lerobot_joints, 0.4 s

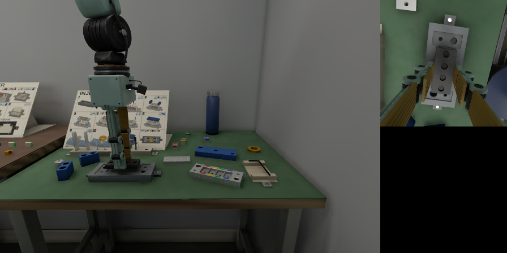R joints 27 45 120 -1 16 65, 617 -295 844, -1 0 -100, -100 2 1, 39. Torso joints 167. Base. Camera 97 -494 1089, 96 -1 -28, -1 -100 -1
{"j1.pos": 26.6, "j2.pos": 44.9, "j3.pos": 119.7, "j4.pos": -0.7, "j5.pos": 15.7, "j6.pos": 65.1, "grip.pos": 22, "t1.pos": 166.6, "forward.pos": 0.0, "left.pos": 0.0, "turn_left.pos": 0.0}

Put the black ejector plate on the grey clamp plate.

{"j1.pos": 26.6, "j2.pos": 46.1, "j3.pos": 119.6, "j4.pos": -0.6, "j5.pos": 14.6, "j6.pos": 65.0, "grip.pos": 20, "t1.pos": 166.6, "forward.pos": 0.0, "left.pos": 0.0, "turn_left.pos": 0.0}
